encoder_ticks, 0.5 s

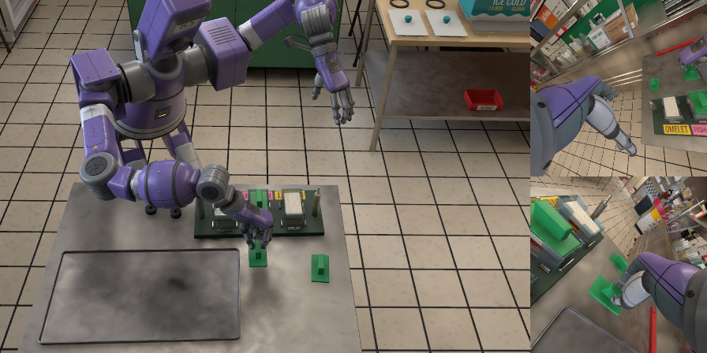R joints 115 22 -73 76 75 -63 -17, 657 3 907, 23 -11 -97, 42 91 0, 3, tips 15 34 124, 16 60 125, 6 44 65, -10 42 57. L joints 20 123 39 105 107 -70 35, 501 295 1132, 0 0 -100, -100 0 0, 96, tips 15 12 123, 21 -106 124, 4 -106 125, -13 -107 122. Torso joints 316. Base. Camera 1419 -445 2019, -61 37 -70, 50 87 3
3361,2294,1221,2914,2896,1337,1852,3,15,34,124,16,60,125,6,44,65,-10,42,57,2278,3447,2491,3238,3261,1252,2450,96,15,12,123,21,-106,124,4,-106,125,-13,-107,122,316,0,0,2048

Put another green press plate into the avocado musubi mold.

3398,2403,1235,3235,2865,1237,2092,0,16,45,121,17,49,122,7,45,63,-10,43,56,2279,3447,2491,3238,3261,1252,2450,96,15,12,123,21,-106,124,4,-106,125,-13,-107,122,316,0,0,2048
